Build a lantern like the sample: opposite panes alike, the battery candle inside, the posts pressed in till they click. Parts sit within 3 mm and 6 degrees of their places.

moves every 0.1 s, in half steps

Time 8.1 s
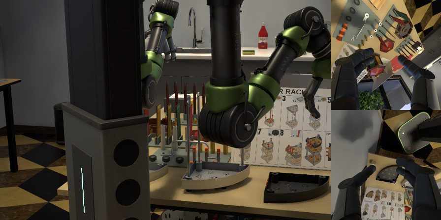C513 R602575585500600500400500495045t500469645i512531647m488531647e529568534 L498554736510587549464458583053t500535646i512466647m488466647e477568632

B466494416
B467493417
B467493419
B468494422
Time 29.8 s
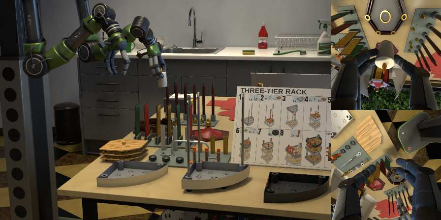C513 R451575771500600500428500569045t500469645i512531647m488531647e367568789 L492591839527594481539507592031t500524645i512476646m488476646e409567885

L478596494503500505500
L476608493504500507500
L474616493504500509500
L474616491506502509500
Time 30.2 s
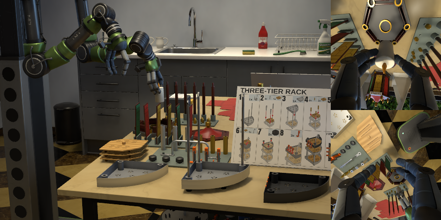C513 R451575771500600500428500569045t500469645i512531647m488531647e367568789 L489609838523596484539506592031t500524645i512476646m488476646e406568887

L474614493506502507500
L474606493504500507500
L478590494
L483572496501500504500
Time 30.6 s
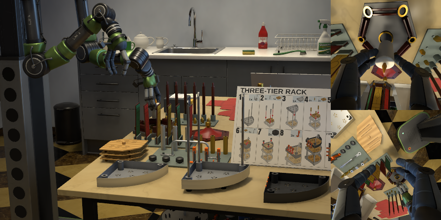C513 R451575771500600500428500569045t500469645i512531647m488531647e367568789 L485625837519597486539505592031t500524645i512476646m488476646e405568888

L489548498
L494530499
L498516500
L498510500
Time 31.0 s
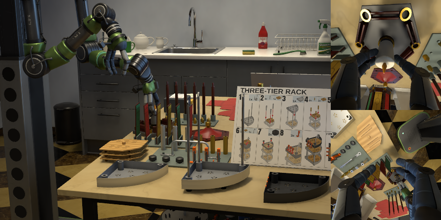C513 R451575771500600500428500569045t500469645i512531647m488531647e367568789 L484632836519597486539506592031t500524645i512476646m488476646e405568887

hold
L498502502
hold
hold
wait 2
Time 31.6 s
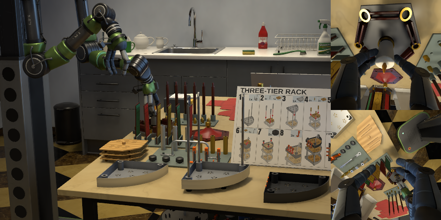C513 R451575771500600500428500569045t500469645i512531647m488531647e367568789 L484632836519597486539506592031t500524645i512476646m488476646e405568887

L500500498503500497500
L499500496505500497500
L499504496
L498508498
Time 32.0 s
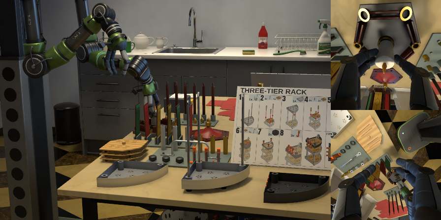C513 R451575771500600500428500569045t500469645i512531647m488531647e367568789 L484633836520597488539503592031t500524645i512476646m488476646e406568887

L498512500
L498514500
L498514500
L498514500
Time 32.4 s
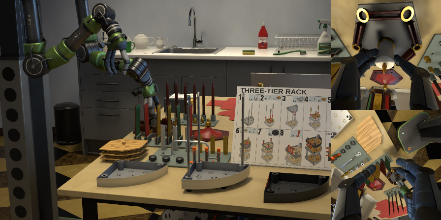C513 R451575771500600500428500569045t500469645i512531647m488531647e367568789 L484635836520597488539503592031t500524645i512476646m488476646e406568886

L498514500
L498516502
L498516502
L498518502
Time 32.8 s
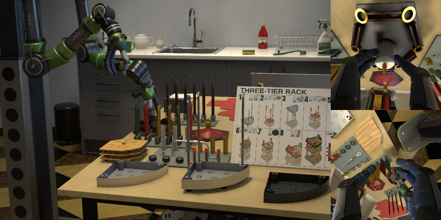C513 R450575771500600500428500569045t500469645i512531647m488531647e367568789 L484637836520597488539503592031t500524645i512476646m488476646e406568886

L500518502
L498520502
L498498502
Lt500480493i500514497m500514497
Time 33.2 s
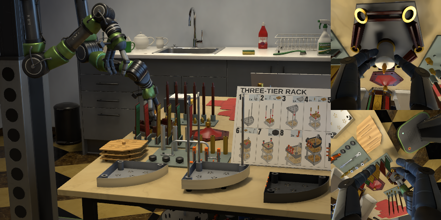C513 R450575771500600500428500569045t500469645i512531647m488531647e367568789 L484637836520597488539503592031t500524645i512476645m488476646e406567886

hold
hold
hold
L498500500t500481493i500516495m500516495
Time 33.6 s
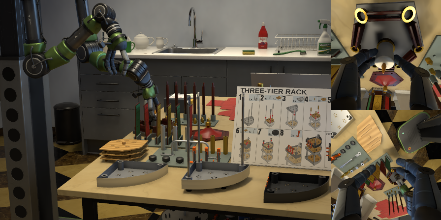C513 R451575771500600500428500569045t500469645i512531647m488531647e367568789 L484637836520597488539503592031t500524645i512475646m488475647e406568886

R491496488500504500500 Lt500489497i500509498m500509498
R479490458500516500500 L498498500t500499500i500501500m500501500
R466484428500526500500 Lt500501500i500499500m500499500
R457480405500534500500 Lt500502500i500497500m500497500
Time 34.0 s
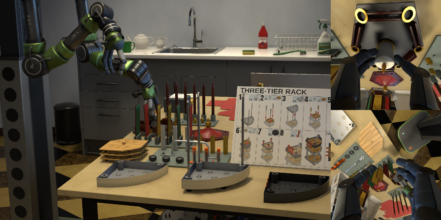C513 R447573764500600500434500575045t500469645i512531647m488531647e367568789 L484637836520597488539503592035t500526646i512474646m488474647e406568886

R452478394500538500500 Lt500503500i500496500m500496500
R452476390498538500500 Lt500508500i500493500m500493500
R449476388498540500500 Lt500509500i500493500m500493500
R451476388498540500500 Li500495500
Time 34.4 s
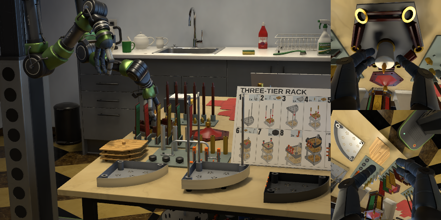C513 R440569746500600501452500588045t500469645i512531647m488531647e369568788 L484637836520597488539503592049t500533646i512467646m488467647e406568886

R452476390498540500500 L500480502
R454476393498538500500 L501444504
R456478403498534500500 L504410518502504500500
R464480420498528500500 L509392541505510503500
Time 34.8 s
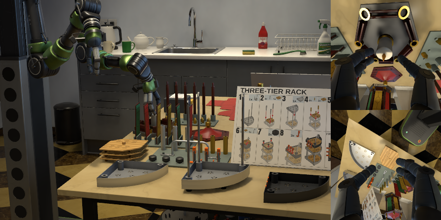C513 R433566728500600500471500596045t500469645i512531647m488531647e374568783 L485628837520597489540502592053t500535645i512466646m488465647e405568887

R472486445498520500500 L517394568508518507500t500492500i500507500m500508500
R483490469498512500500 L524406593510526508500t500488500i500512500m500512500
L530420610510532510500t500488500i500512500m500512500
L534432619512534510500t500489500i500511500m500511500
